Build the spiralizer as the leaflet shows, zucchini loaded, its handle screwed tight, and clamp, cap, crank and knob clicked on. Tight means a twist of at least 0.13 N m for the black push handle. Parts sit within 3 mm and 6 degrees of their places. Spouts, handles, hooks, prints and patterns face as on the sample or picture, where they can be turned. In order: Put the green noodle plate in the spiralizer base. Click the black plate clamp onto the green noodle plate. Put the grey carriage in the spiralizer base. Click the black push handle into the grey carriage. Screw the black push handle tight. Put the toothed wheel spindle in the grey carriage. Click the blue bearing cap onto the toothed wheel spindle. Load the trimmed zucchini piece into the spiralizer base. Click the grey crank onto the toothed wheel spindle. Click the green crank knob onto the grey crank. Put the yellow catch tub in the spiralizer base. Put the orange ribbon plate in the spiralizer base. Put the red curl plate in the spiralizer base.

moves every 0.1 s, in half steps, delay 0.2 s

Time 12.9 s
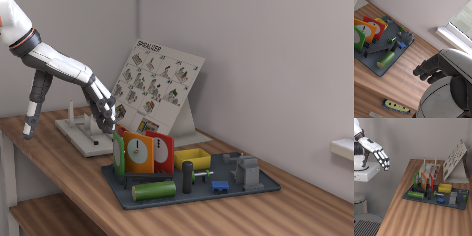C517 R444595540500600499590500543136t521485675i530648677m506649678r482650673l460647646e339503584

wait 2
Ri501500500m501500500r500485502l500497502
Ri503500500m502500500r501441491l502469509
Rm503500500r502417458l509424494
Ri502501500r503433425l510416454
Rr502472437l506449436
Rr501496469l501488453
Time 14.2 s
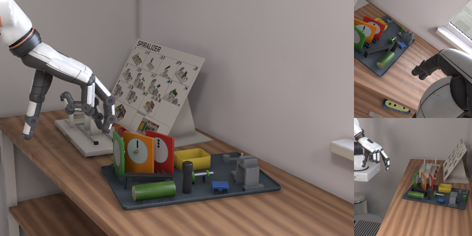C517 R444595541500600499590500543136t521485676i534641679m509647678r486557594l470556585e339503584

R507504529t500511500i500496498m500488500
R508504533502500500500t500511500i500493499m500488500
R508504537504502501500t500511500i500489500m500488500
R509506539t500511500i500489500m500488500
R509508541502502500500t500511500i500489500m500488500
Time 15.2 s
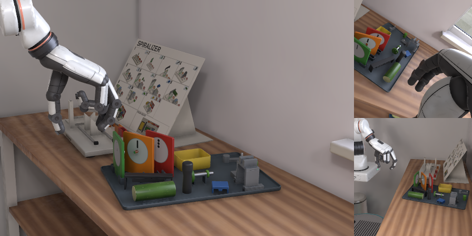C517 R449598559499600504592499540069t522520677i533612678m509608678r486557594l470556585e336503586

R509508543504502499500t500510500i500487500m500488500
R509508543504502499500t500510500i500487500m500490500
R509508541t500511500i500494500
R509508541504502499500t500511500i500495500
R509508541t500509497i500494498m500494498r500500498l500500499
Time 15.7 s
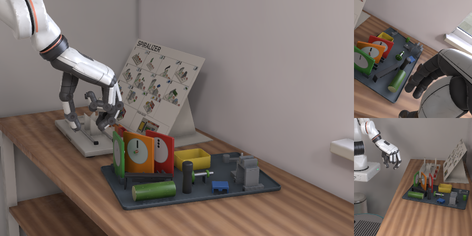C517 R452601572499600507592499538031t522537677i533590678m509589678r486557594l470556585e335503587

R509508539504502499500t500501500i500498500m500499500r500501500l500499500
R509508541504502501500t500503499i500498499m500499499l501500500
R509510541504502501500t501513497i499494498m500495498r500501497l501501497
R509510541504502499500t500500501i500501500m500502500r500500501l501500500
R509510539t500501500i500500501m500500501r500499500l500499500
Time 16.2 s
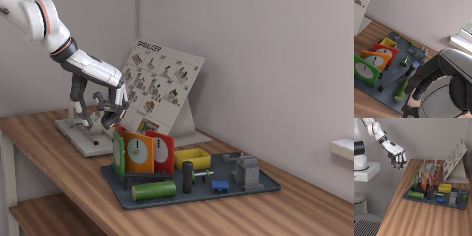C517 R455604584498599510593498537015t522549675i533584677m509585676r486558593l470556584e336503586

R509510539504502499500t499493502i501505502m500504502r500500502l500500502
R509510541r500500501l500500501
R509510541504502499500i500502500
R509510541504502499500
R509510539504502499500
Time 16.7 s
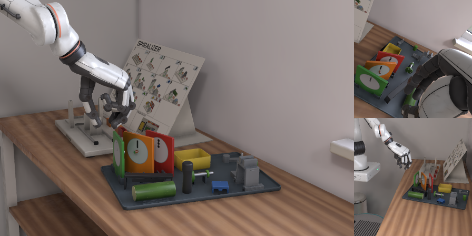C517 R458606594498599513594498535021t521545676i534588678m509587678r486557594l470555585e337503586

R509512539504502499500
R509514539504502499500
R509514539504502499500
R509512539504502499500
R509514539504502499500
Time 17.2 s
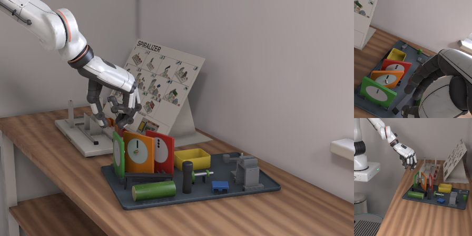C517 R461611607498599516594497533022t521545677i533588678m509587678r486557594l470555585e342503586

R509516539504502499500
R508514535
R508516533504502499500
R507516529
R504516524
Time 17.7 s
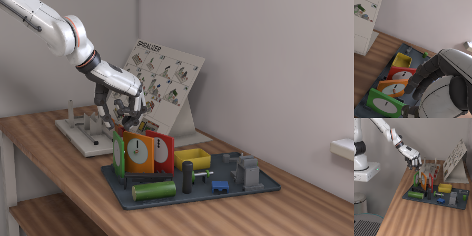C517 R464615617498598519595496532022t521545677i533588678m509587678r486557594l470555585e347504586

R503516518502500500500
R502516514
R502514510502502500500
R499512506
R498508502
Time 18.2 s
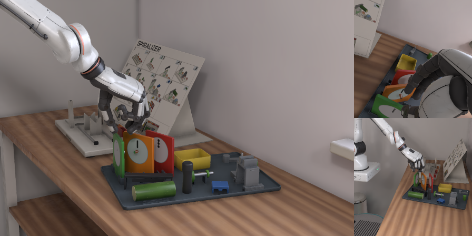C517 R466620622497598520595496531022t521545677i533588678m509587678r486557594l470555585e351504587

hold
R500498498
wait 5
R498496498
hold
hold
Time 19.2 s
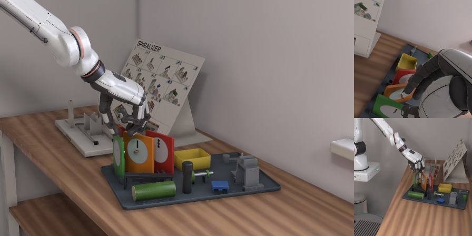C517 R466621622498598521595496531022t521545677i533588678m509587678r486557594l470555585e352504587

hold
R498518498
R495536495500498498500
R495544495
R496538499t500503500i500498500m500497500
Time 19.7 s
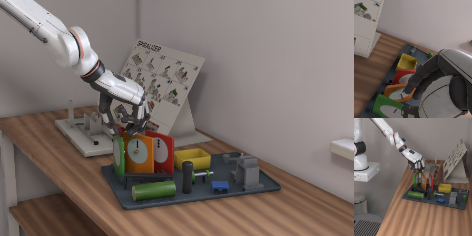C517 R465623622498598521595496531022t521545677i533588678m509587678r486557594l470555585e353505587

R498524500t500505500i500496500m500495500
R498512500t500505500i500495500m500495500
Rt500505500i500495500m500495500
Rt500504500i500495500m500495500
Rt500504500i500495500m500495500
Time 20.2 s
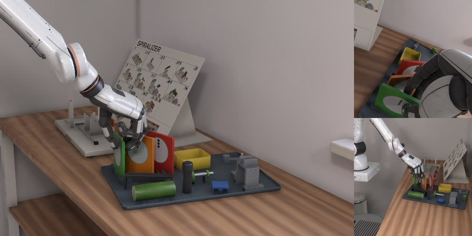C517 R465631622498598521595495532012t521550677i533583678m509582678r486557594l470555585e357505588

Rt500504500i500495500m500494500
Rt500499500i500495500m500500499
Rt500506498i500498499m500497498r500500499l500500499
Rt501517494i499495497m500493496r500500496l501501497
Rt503526491i498491496m499489495l501501496
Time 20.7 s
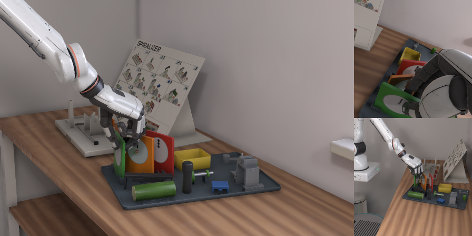C517 R465631622498598521595495531005t521551677i534577679m509578678r486557594l470555585e357505588

Rt503526491i497489496m499489495r500500496l501501496
Rm499488495r500500496l501501496
Rt502524491i497488495m499488494r500500496
Rr500501496l500501497
R500496498r500501496l500501497
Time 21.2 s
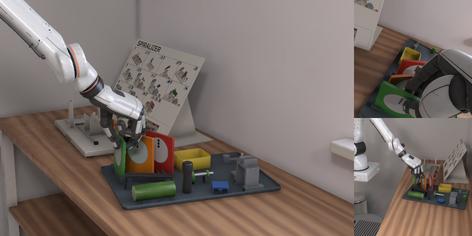C517 R465631622498598521595495532002t521555676i533578678m509578678r486557588l470557580e357505588

R500476498
R498454500t503524491r499501496l500501497
R497442505
R492442512503498504500
R471456533504494510500r500502498l500501498
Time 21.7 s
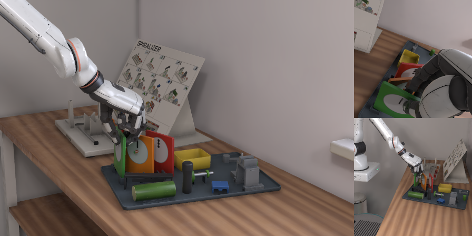C517 R465624622498598521595495531002t521554676i533578678m508577678r486558582l469558574e352504587

R449472557505490515500
R435482570507488519500
R429486571506488521500
R426490567504488522500
R422492566502486524500
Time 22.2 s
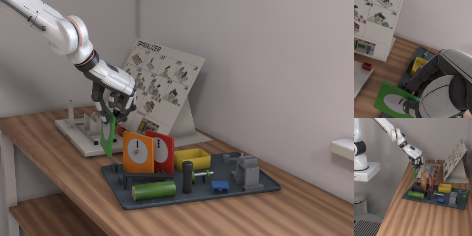C517 R455615634488596524593503537002t521554676i533578678m508577678r486560579l469560572e345503587

R419494562500488526500
R416494557498488527500
R414494553496488527500
R411494552493490530500
R409494548487492531500
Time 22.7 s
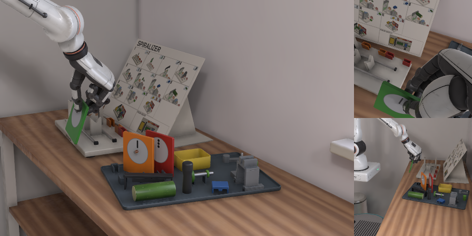C517 R432613651465591521586522547002t521554676i533578678m508577678r486560579l469560572e342503588

R408496542483492529500
R415496535478494528500
R420496530474496527500
R429494524471500521500
R437494521468502518500
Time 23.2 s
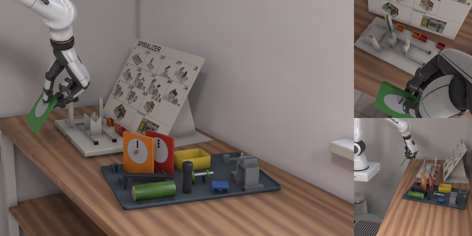C517 R405612664440580504572552545002t521554676i533578678m508577678r486560579l469560572e343503591

R450494517468504514500
R462496517467508510500
R472494517466510504500
R481494517465512498500
R489494520468514493500
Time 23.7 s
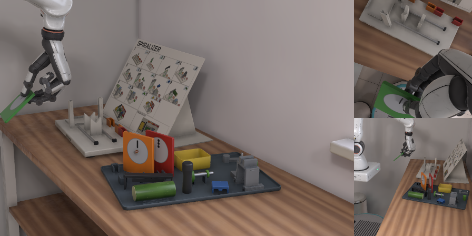C517 R391610668431571486567571522002t521554676i533578678m508577678r486560579l469560572e347504598

R497494521472516491500
R504492522473516486500
R508490523475516484500
R511490527477518482500
R513492530478520479500
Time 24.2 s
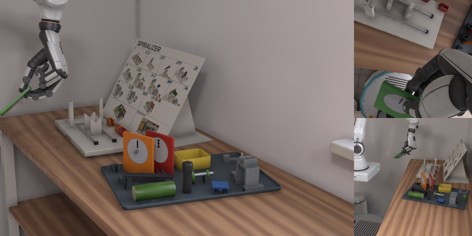C517 R390608674435572477575565490002t521554676i533578678m508577678r486560579l469560572e351507608

R516492532482520479500
R520490533486520478500
R522488533488520476500
R522488535489520473500
R521488537491520473500
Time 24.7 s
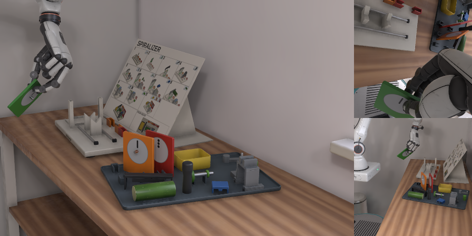C517 R395606682444580476582547466002t521554676i533578678m508577678r486560579l469560572e354510617

R521490537494520475500
R521488539498522474500
R523488541499522472500
R521488541499520472500
R522488543501520471500
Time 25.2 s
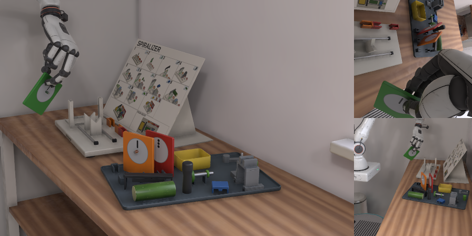C517 R403603694464591480581520444002t521554676i533578678m508577678r486560579l469560572e356517630

R520488543504520473500
R520488543505522473500m500489495r499501500
R520488545507522472500
R518488546507520472500
R518490544509520472500
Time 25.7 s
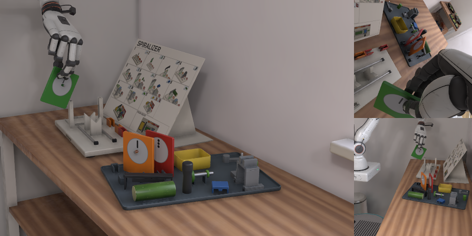C517 R411600707487598487570500429002t521554676i533578678m509577678r485560579l469560572e357525641

R516490544512520474500
R516492546514522473500
R514496544514520475500
R511504539514516477500
R510508533513514482500
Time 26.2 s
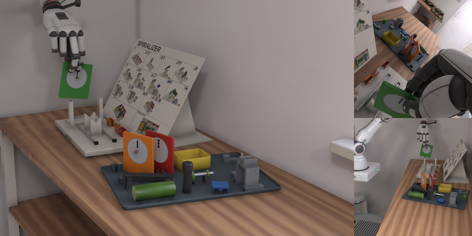C517 R417598721511599497552492415002t522554676i533578678m510577678r485561580l469560572e357535651

R505506517509508490500
hold
R499494496502500500500
hold
R500498498
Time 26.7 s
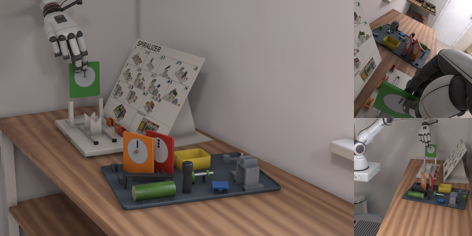C517 R420599727522598502544492411002t522554676i533578678m510577678r485561580l469560572e357539654

hold
R501502496
R503506493500502500500
R501504494
hold
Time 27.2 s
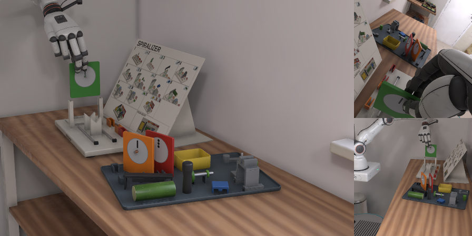C517 R420600727522598502543493410002t522554676i533578678m510577678r485561580l469560572e357539654

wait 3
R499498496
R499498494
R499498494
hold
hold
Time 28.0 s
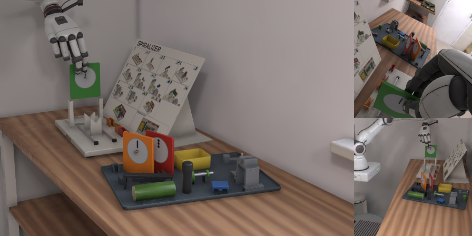C517 R420600727522598502543493410002t522554676i533578678m510577678r485561580l469560572e357538654

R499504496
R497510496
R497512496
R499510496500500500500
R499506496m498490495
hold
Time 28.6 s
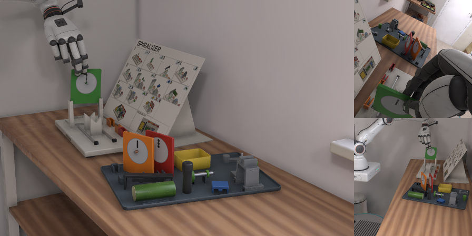C517 R420603727522598502543492410000t522562674i533574676m509573676r485561580l469560572e357538654

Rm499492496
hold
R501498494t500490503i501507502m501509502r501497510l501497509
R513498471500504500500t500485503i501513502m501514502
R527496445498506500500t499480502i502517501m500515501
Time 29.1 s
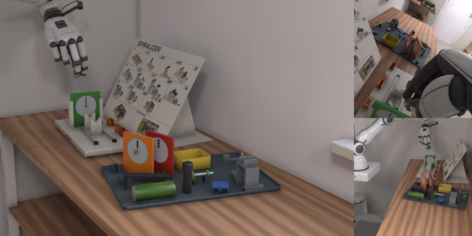C517 R420604726522598502543492410000t522561674i533575677m508574676r486559582l469558574e357538654

R540494422500508500500t500486500i500513500m500513500r500500503l500500502
R546496411500510500500m500508500r500500503l500500502
R547498405498512500500t500497500m500504501l500500502
R547500407498512500500r500500503l501500502
R547500407498512500500r500499502
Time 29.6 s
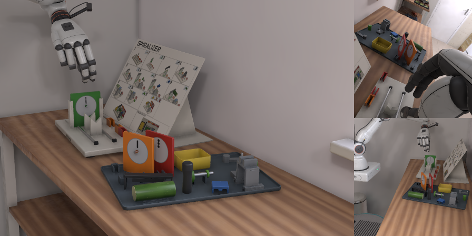C517 R431604706522598500536492407031t522541676i533593678m509593678r486558592l469557582e360527642

R549500406496512501500l501499501
R547502409496512501500l500499501
R549504406498512500500l500499501
R551504404498512500500
R549506406498512498500
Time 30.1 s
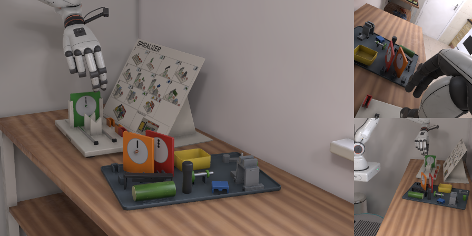C517 R444605680520598497526492404032t521540677i533593678m509593678r486557594l470555584e364519629

R547508409496510499500
R547510409496510501500
R547512409498512500500
R549512406498512498500
R549514406498512498500
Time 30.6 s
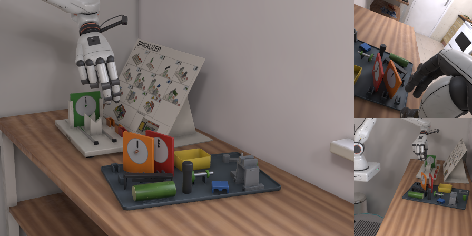C517 R457608655519598494516491402032t521540677i533593678m509593678r486557594l470555585e368516619

R547520409498510498500
R547524409498510498500
R546526413498510498500
R546530413496512501500
R544536415498510500500
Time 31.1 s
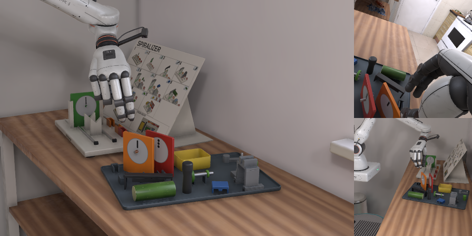C517 R469613632519598491507490401032t521540677i533593678m509593678r486557594l470555585e372515614

R543548418498510498500
R536556425498508498500
R529560444498506498500
R520560460498506498500
R508552478
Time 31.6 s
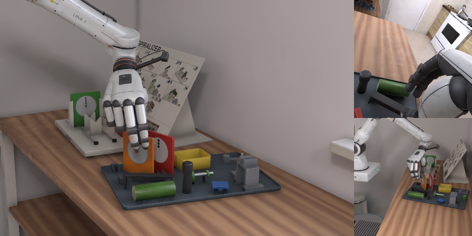C517 R481628608517598488497489401032t521540677i533593678m509593678r486557594l470555585e385521609

R503536491
R500518498
hold
hold
hold
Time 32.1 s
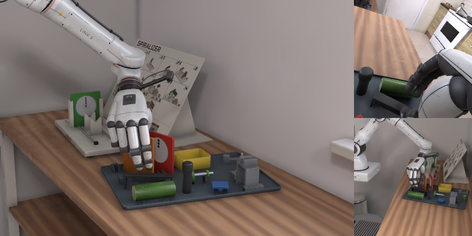C517 R482637605517598487496488401032t521540677i533593678m509593678r486557594l470555585e389524610

hold
hold
R498498500
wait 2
R500498500
hold
R498502500
R498520498
R498538498
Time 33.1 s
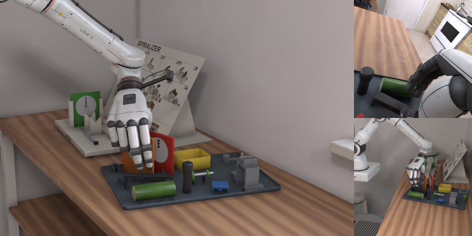C517 R483637606517598487496488401032t521540677i533593678m509593678r486557594l470555585e389524610

R500546498
R498540500t500503500i500498500m500497500
R498526500t500505500i500496500m500495500
R498512498502500498500i500496500m500494500
Rt500504500i500496500m500494500
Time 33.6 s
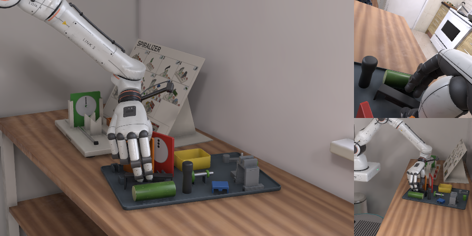C517 R483647606517598487496488401029t521541677i533592678m509591678r486557594l470555585e393529612

Rt500504500i500496500m500494500
Rt500504500i500496500m500494499
Rt500499500i500496500m500500499
Rt500502499i501500500m500498499
Rt501513496i499496498m500493497r500501498l501500498
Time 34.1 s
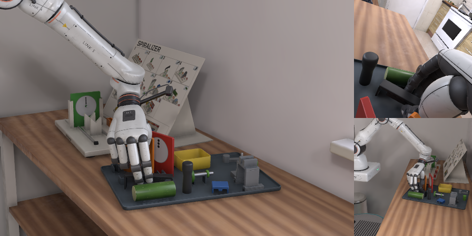C517 R483648606518598488496488401019t522545677i533586678m509584679r486557594l470555585e393528612

Rt502525492i498491496m499488495r500500496l501501496
Rt503532488i497486495m499484493r500500496
Rr500500496l501501496
Rt502530489r500500496l501501497
Rr499500496l500501497
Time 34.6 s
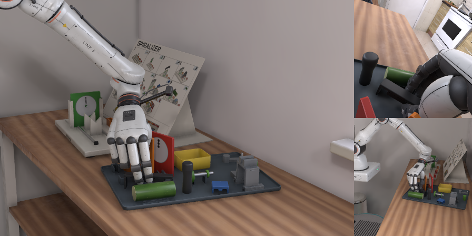C517 R483648606518598488496488401015t522548676i533585677m509583678r486557590l470556581e393528612

Rr499501496l500501497
R498494500r500501496l500501497
R500476500
R500452498r500501497l500501497
R500436498
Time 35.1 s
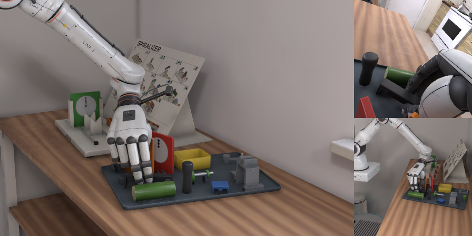C517 R483648606518598488496488401015t522548676i533585677m509583678r486558584l470558576e393528612

R496430501r499502498l500501498
R493418509500498500500
R491406520498496500500
R484404535498496500500r500502498
R474412549500494500500
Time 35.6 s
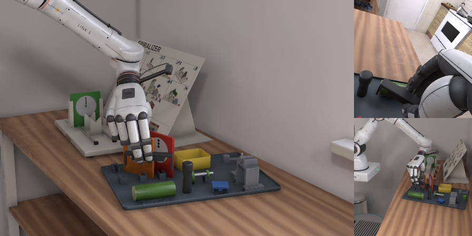C517 R482628607518598488497488401015t522548676i533585677m509583678r486560580l469559573e383520609

R466424563500492500500
R461434571498490500500
R457448578498490500500
R454460585500490502500
R452468589500488502500
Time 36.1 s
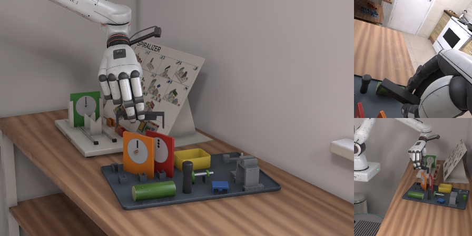C517 R474606624520597488504487401015t522548676i533585677m509583678r486561579l469559572e373515611

R451474592500486500500
R450484590500488500500
R451488592500488500500
R449494594500486502500
R449496592500486502500
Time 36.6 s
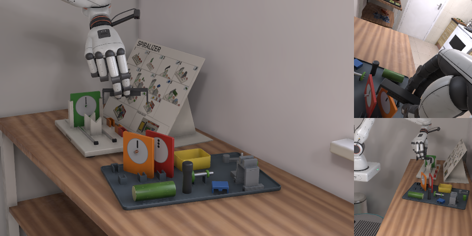C517 R461599649521597490515487402015t522548676i533585677m509583678r486561579l469559572e367515618

R449502592500488500500
R449504592500488500500
R450508590502488502500
R451510592502486502500
R452514589500486500500
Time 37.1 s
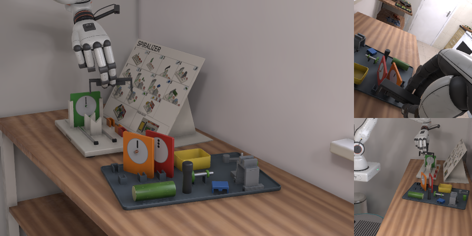C517 R448599676522597491527485405015t522548676i533585677m509583678r486561579l469559572e364519629

R452516589500488500500t501530489
R450520590502488502500
R452522587502486502500
R452524589502486500500
R454528587502488500500
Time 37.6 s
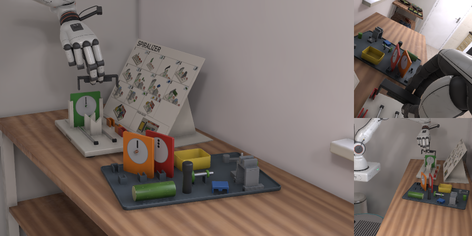C517 R435603702522597493537485408015t521548676i533585677m509583678r486561579l469559572e361529644

R457534580502488500500
R461538571502488500500
R471538554502492500500
R483532533502494500500
R494518513
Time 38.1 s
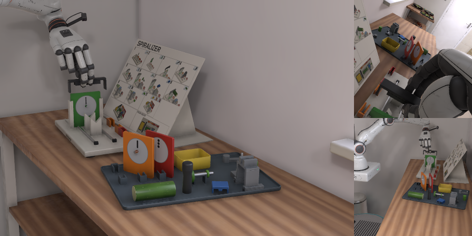C517 R423612725523597495547484413015t521548676i533585677m509583678r486561579l469559572e358544658

hold
hold
hold
hold
hold
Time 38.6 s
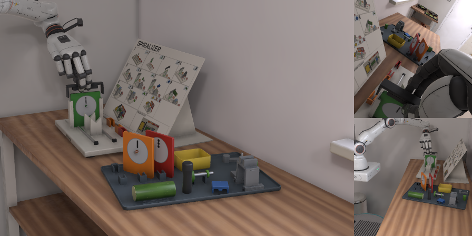C517 R422616728523597496549485414015t521548676i533585677m509583678r486561579l469559572e358545659

hold
R499498496
hold
R499498496
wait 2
R499504496498502500500
R500512498496502499500
R500514498
R500512498
